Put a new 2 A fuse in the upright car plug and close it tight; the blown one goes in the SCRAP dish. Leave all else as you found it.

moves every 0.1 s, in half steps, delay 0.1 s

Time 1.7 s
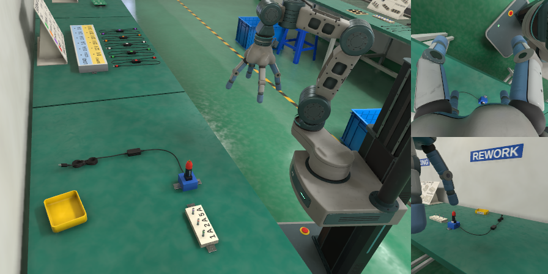C536 R555631517500600500510500401160t500407658i593500658m500593658r407500658e624575502

hold
B505500500
B518500500
B533500500
B542500500
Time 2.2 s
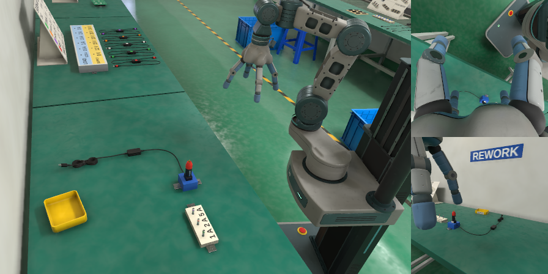C536 R550631517500600500510500401160t500407658i593500658m500593658r407500658e621575502

B542500501
B533500501
B518500500
hold
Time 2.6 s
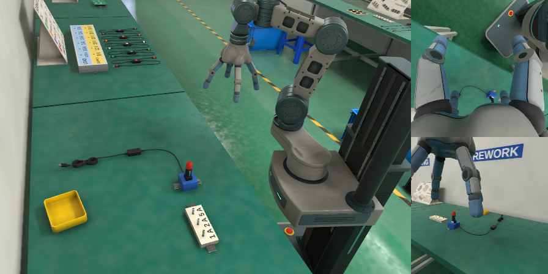C536 R533631515500600500511500401160t500407658i593500658m500593658r407500658e602575500

hold
hold
hold
hold
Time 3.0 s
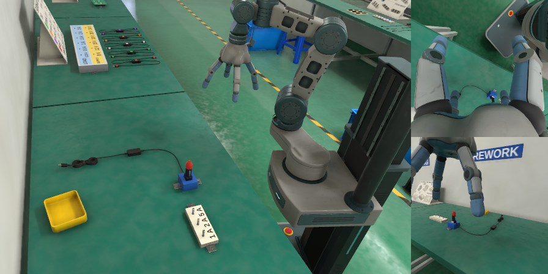C536 R533631515500600500510500401160t500407658i593500658m500593658r407500658e602575500

R496500489500516500500t500502500i498500500m500498500r502500500
R489502477500536500500t500512500i488500500m500488500r512500500
R484504463500556500500
R480504454500570500500t500511500i489500500m500489500r511500500
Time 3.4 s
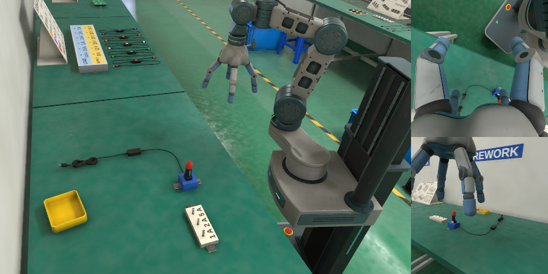C536 R532631510500600500487500401149t500417658i584500658m500584658r416500658e602575500

R477504449500578500500t500511499i490500499m500490499r510500499
R475506449500580500500t500511500i489500500m500489500r511500500
R477506449500580500500t500511500i489500500m500489500r511500500
R478506447500580500500t500512500i489500500m500489500r511500500
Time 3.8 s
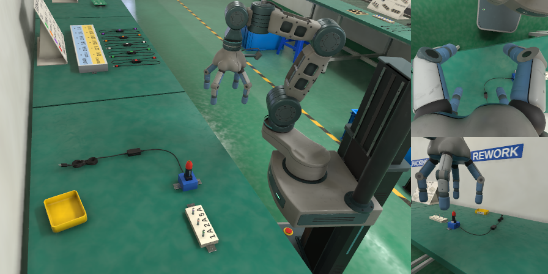C536 R527632501500600500440500420127t500428658i574500658m500574658r426500658e599576499

R478504447500580500500t500511500i489500500m500489500r511500500
R478504447500578500500t500511500i489500500m500489500r511500500
R479502450500578500500t500512500i489500500m500489500r511500500e470506472
R479502448500580500500t500512500i489500500m500489500r511500500e469506458
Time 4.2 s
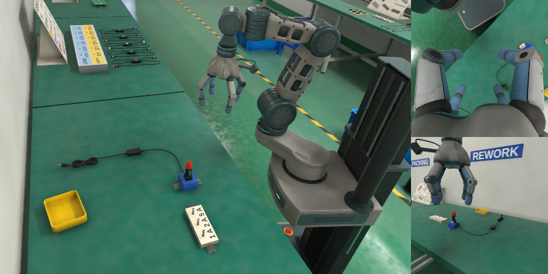C536 R522633490500600500406500467101t500442658i561500658m500561658r439500658e594576498

R478504445500580500500t500512500i488500500m500488500r512500500e470506444
R477506449500580500500t500512500i488500500m500488500r512500500e473504432
R477506451500578500500t500512500i488500500m500488500r512500500e480504413
R477506449500576500500t500513500i487500500m500487500r513500500e487502398
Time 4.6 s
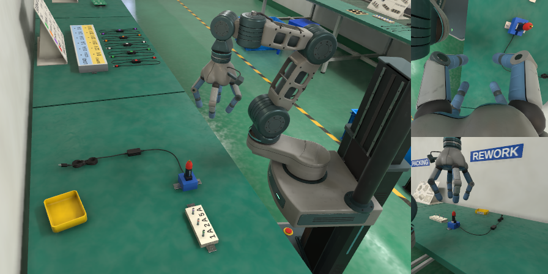C536 R518634479500600500404500526072t500457658i548500658m500548658r452500658e588578487

R477506449502576500500t500513500i487500500m500487500r513500500e491500399
R477508449500578500500t500512500i487500500m500487500r513500500e489496417
R479506450500580500500t500506500i487500500m500487500r513500500e488494440
R479504450500582502500t500504500i494500500m500494500r506500500
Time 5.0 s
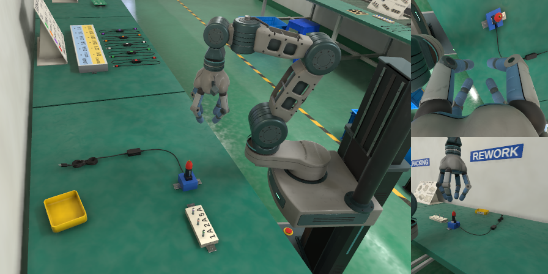C536 R513636468501600500433500574042t500472658i533500658m500533658r467500658e584577467

R477504449500582502500i497500499m500497499r503500499
R479508450500580502500t500505499i495500498m500495498r505500498
R479510452500580502500t500501500i497500500m500497500r503500500
R479512450500582500500i498500500m500498500r502500500
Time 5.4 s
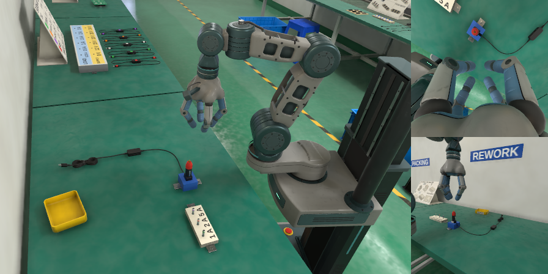C536 R508637456500600500493500600030t500476657i526500657m500526657r474500657e580575456

R477514451500582500500t500498500
R479518452500580502500
R481520452500578502500
R482524457500574502500
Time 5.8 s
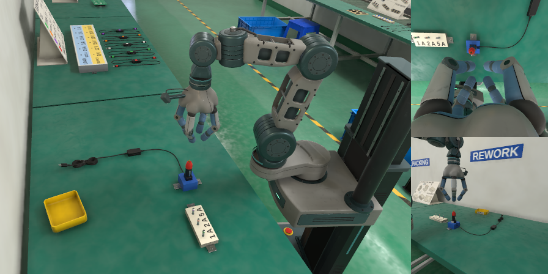C536 R503641446500600500550499587032t500475657i526500657m500526657r474500657e575574449

R483528467500548502500
R489528477
R495524486
R497520493500500500500
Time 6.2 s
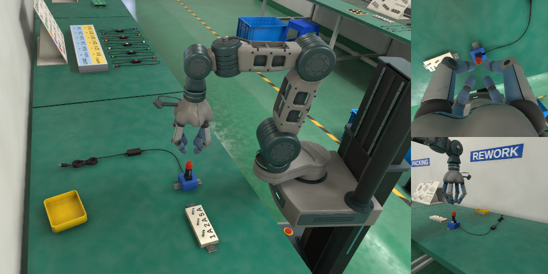C536 R500646441500600500567500574032t500474657i526500657m500526657r474500657e572573446

R500512498
hold
hold
R500498500
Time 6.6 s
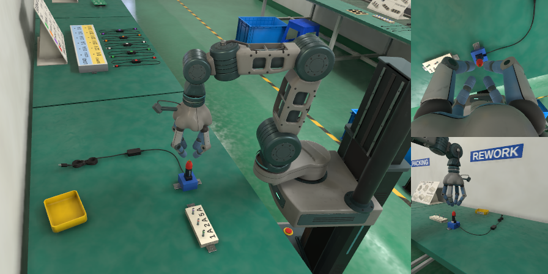C536 R500648440500600500567500574032t500474657i526500657m500526657r474500657e572573446

hold
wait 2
R500520500500518500500
R500540502500538500500
R500558500500550500500
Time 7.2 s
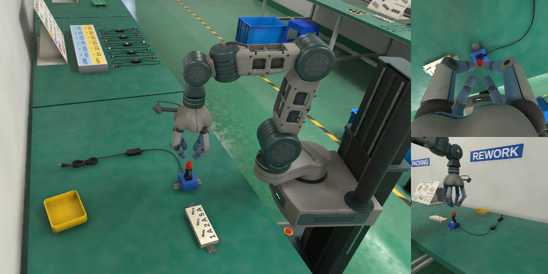C536 R500651440500600500573500568032t500475657i526500657m500526657r474500657e571573446

R502564500500550500500t500505500i495500500m500495500r505500500
R502552500500534502500
R502534500t500505500
R502516500t500505500i495500500m500495500r505500500
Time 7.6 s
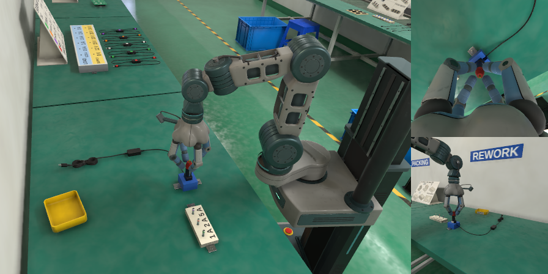C536 R501662440500600500590500544024t500479657i522500657m500522657r478500657e569573443

Rt500505500i495500500m500495500r505500500
Rt500505500i495500500m500495500r505500500
Rt500501500i499500500m500499500r501500500
Rt500505497i492500496m500491496r508500496
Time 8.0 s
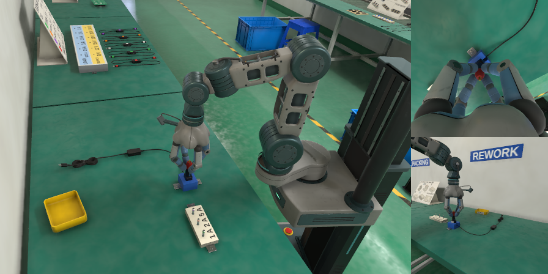C536 R501664440500600500590500544018t500482658i519500658m500519658r482500658e568573443

Rt500511494i484500491m500483491r516500491
Rt500514492i478500488m500478487r521500488
hold
Ri480500489r519500489
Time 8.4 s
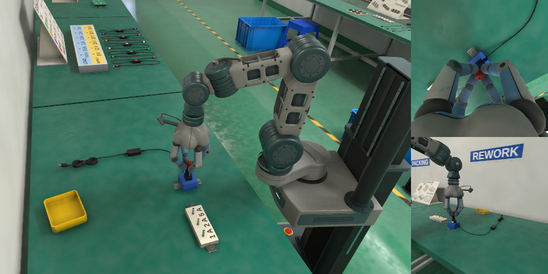C536 R501664440500600500590500544015t500484657i517500657m500518657r483500657e568573443

R500498500500486500500
R498498500500440500500
R498498500500398500500
R500500502500380500500
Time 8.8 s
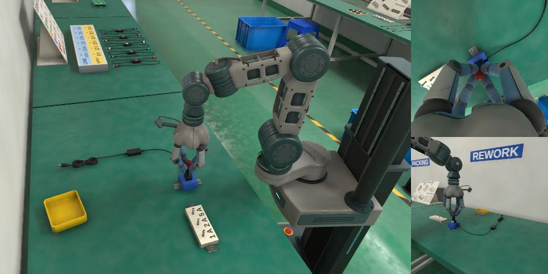C536 R501664440500600500574500568014t500484657i517500657m500517657r483500657e568573444

R500500500500378500500
R500500500500378500500
R500500500500378500500
R500500500500378500500
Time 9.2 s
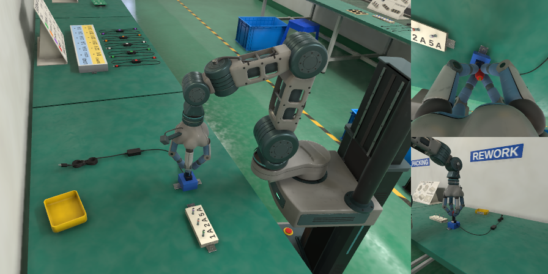C536 R501664440500600500494500600015t500484657i517500657m500517657r483500657e568573449

R500498500500378498500
R500498500500376498500
R500500500498376500500
R500500500498378500500
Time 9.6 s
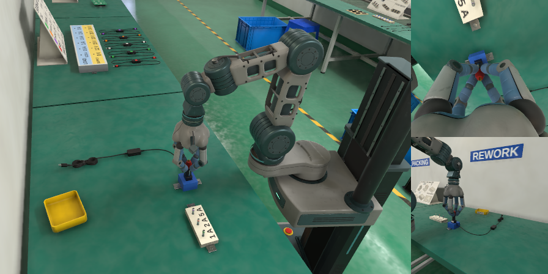C536 R501663440500600500418500557015t500484657i517500657m500517657r483500657e567573455

R500500502500378500500
R500500500500378500500
R500500500500378500500
R498500500500378500500
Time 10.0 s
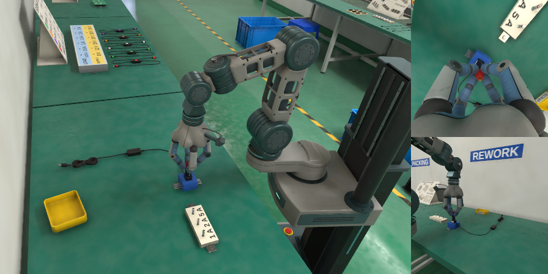C536 R501663440500600500404500472015t500484657i517500657m500517657r483500657e565573461

R498498500500378500500
R500498500500378500500
R502500500500378500500
R500500500500378500500
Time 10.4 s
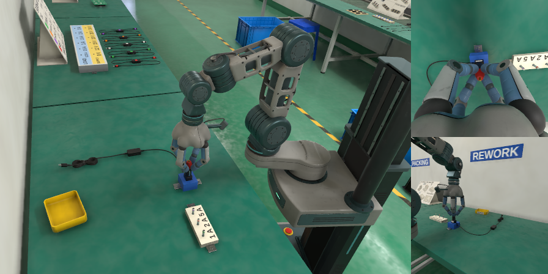C536 R501663440500600500473500404015t500484656i517500657m500517657r483500657e563573467

R498500500500378500500t500508496i487500493m500486493r512500494
R500500500500378500500t500502500i497500499m500497499r503500499
R500500500500392500500t500498500i502500500m500502500r498500500
R500498500500436500500t500497500i504500500m500503500r497500500
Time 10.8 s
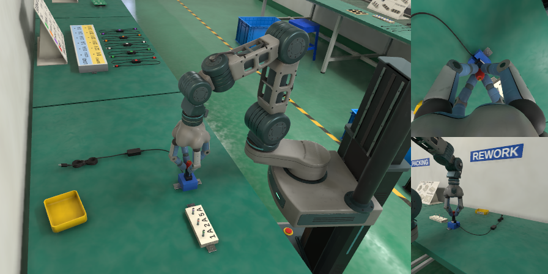C536 R501663440500600500555500416017t500483657i518500657m500519658r482500657e560573471

R500500500500494500500t500494499i505500499m500505499r495500499
R500500500500558500500t500494500i506500500m500505500r494500500
R500500500500602500500i504500500r496500500
R502500500500620500500t500498501
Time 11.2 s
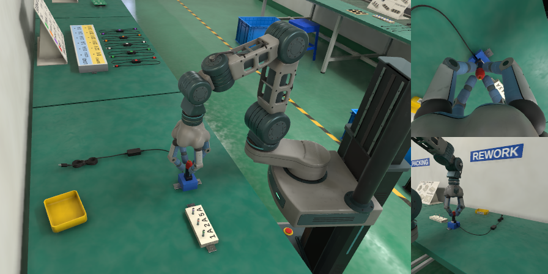C536 R501663440500600500528500404029t500476657i524500657m500524657r476500657e561573470

R500500500500622500500
R500500500500622500500
R500500500500622500500
R500500500500622500500
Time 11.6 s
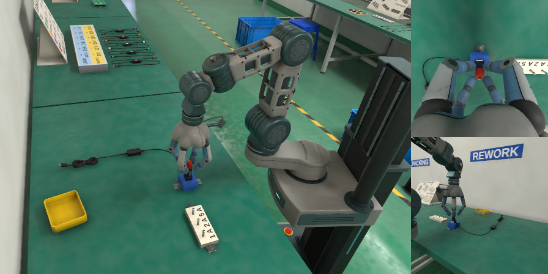C536 R501663440500600500443500418030t500476658i525500657m500525657r476500657e563573466

R500500500500622500500
R500500500500622500500
R500500500500622500500
R500500500500622500500
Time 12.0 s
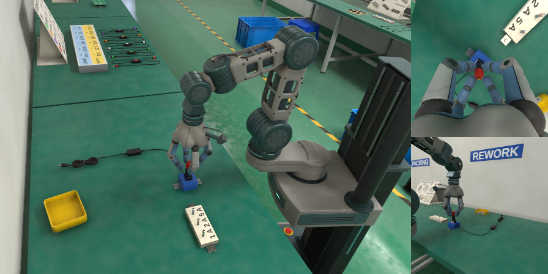C536 R501663440500600500400500494030t500476658i525500657m500525657r476500657e565573460

R500500500500622500500
R500498500500622500500
R500500500500622500500
R500500500500622500500
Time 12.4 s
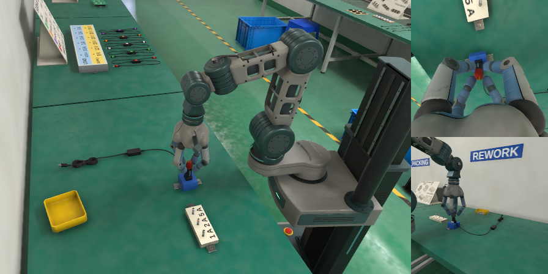C536 R501663440500600500433500574030t500476658i525500657m500525657r476500657e567573454

R500500500500622500500
R500498500500622500500
R500500500500622500500
R500500500500622500500
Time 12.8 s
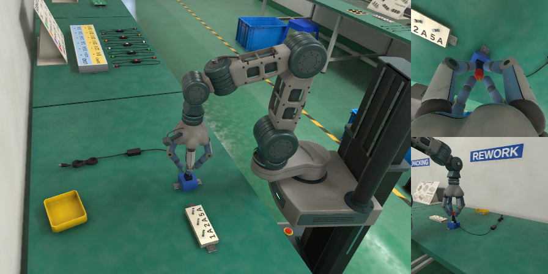C536 R501663440500600500505500600030t500476658i525500657m500525657r476500657e568573449

R500500500500622500500t500505500i496500500m500495500r504500500
R500500500500622500500
R500500500500608500500t500505500i496500501m500495500
R500500500502564500500t500505500i496500500m500495500r504500500
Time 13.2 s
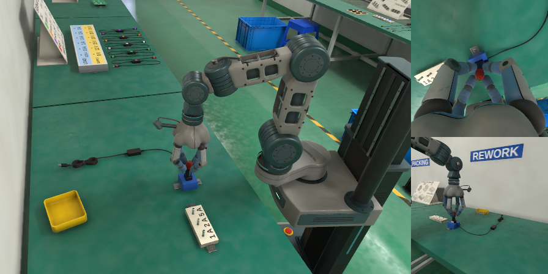C536 R501663440500600499585500552021t500480658i521500657m500520658r479500657e568573443

Rt500505500i495500500m500495500r504500501
R500500500500502500500t500501500i494500500m500499500
Ri495500500r499500500
Rt500506497i494500497m500491496r506500496
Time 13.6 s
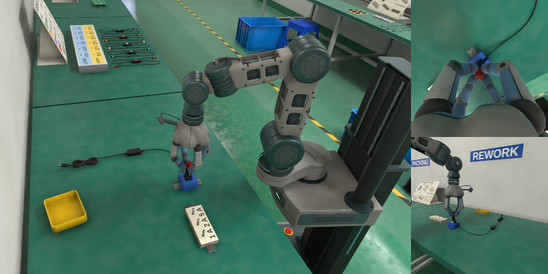C536 R501663440500600500590500544019t500482658i518500659m500520658r481500658e568573442

Rt500512495i487500492m500483492r515500492
Rt500513494i485500491m500481490r518500491
R500500500500480500500t500511495i487500493m500483492r515500493
R500500500500436500500i487500493m500483491r515500492
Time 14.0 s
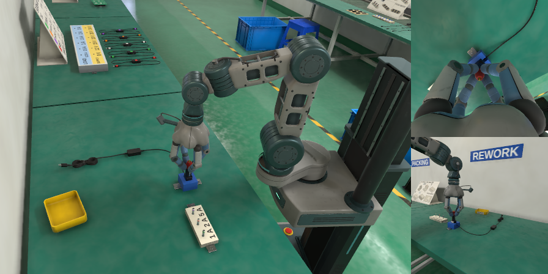C536 R501663440500600500587500549015t500484657i517500657m500518658r482500657e568573443

R500498500500396500500t500511494i485500492m500482490r516500492
R500498502500380500500t500512493i483500490m500480489r518500490
R500500500500378500500t500514493i481500489m500478488r520500489
R500500500500378500500t500514493e497502532
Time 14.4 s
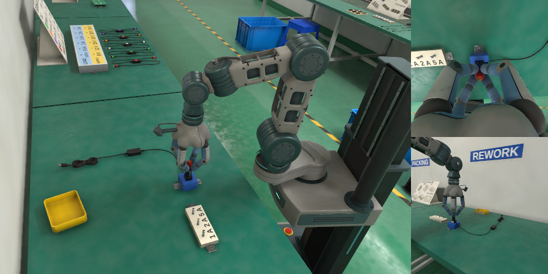C536 R501663440500600500525500597015t500484657i516500657m500518658r483500657e568573447

R500500500500378500500
R500500502500378500500r520500489
R500498500498376500500
R500498500498376500500
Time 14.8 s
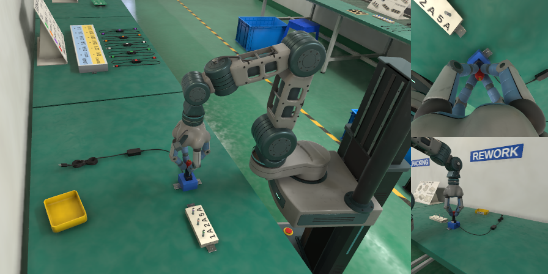C536 R501663440500600500440500580015t500484657i516500657m500518658r483500657e567573453

R500500502500378500500
R500500500500378500500
R500500500500378500500
R498500500500378500500
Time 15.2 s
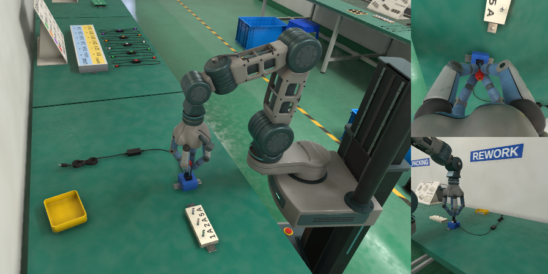C536 R501663440500600500400500503015t500484657i516500657m500518658r483500657e566573459

R498500500500378500500
R500500500500378500500
R500498500500378500500m499478488
R500498500500378500500
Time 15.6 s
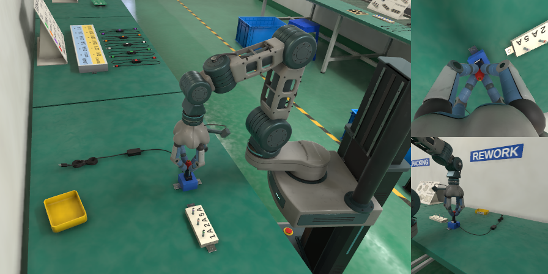C536 R501663440500600500435500424015t500484657i516500657m500518658r483500657e564573465

R500500500500378500500m499478488
R500500500500378500500m499478488
R500500500500378500500t500508496i488500494m499486493r513500494
R500500500500378500500t500501499i498500499m500498499r502500499
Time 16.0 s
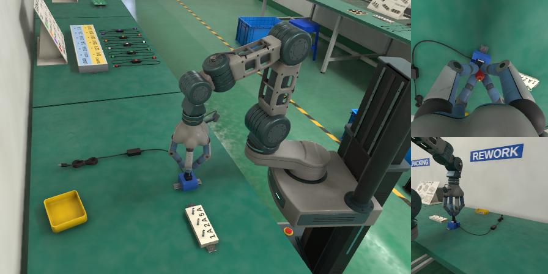C536 R501663440500600500508500400015t500484657i516500657m500518658r483500657e562573468

R500500500500396500500t500498500i502500500m500502500r498500500
R500500500500442500500t500496500i504500500m500504500r496500500
R500500500500500500500t500493500i506500500m500506500r494500500
R500500500500562500500t500493500i506500500r493500500
